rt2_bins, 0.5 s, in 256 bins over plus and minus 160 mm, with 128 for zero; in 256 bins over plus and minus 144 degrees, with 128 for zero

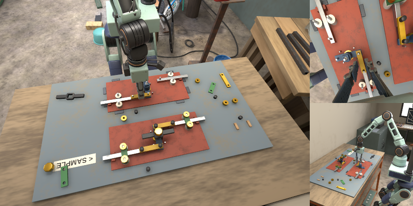R 470 0 68, 0 0 -100, 100 1 0, 25. Base. Camera 863 -27 615, -51 12 -85, 20 98 2

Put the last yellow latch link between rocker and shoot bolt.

0 124 181 175 128 128 116 201 128 128 128
